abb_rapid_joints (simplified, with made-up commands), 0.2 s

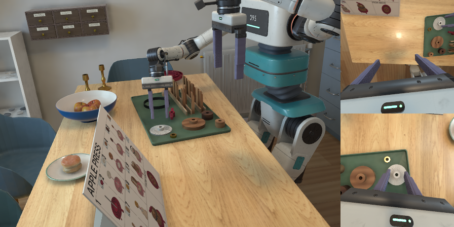R joints 56 21 -56 77 -114 81 -29, 554 -46 78, 10 37 -92, 96 -29 -1, 50. L joints 117 60 -90 101 108 -109 44, 420 319 356, 0 0 -100, 0 -100 0, 128. Torso joints 377. Base. Camera 863 1198 640, -25 -88 -40, -95 30 -6
T_ROB_R: MoveAbsJ [56.0,20.7,-56.2,77.5,-114.5,80.8,-29.2], v10, fine, tool0;
T_ROB_R: g_MoveTo 49.7;
T_ROB_L: MoveAbsJ [116.6,60.1,-90.4,100.9,107.9,-109.4,43.9], v10, fine, tool0;
T_ROB_L: g_MoveTo 128.0;
Set_torso [377.3];
Set_base [0.0,0.0,0.0];

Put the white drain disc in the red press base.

T_ROB_R: MoveAbsJ [54.1,20.8,-56.7,76.6,-115.7,77.8,-30.2], v100, fine, tool0;
Set_base [-0.1,0.0,0.0];
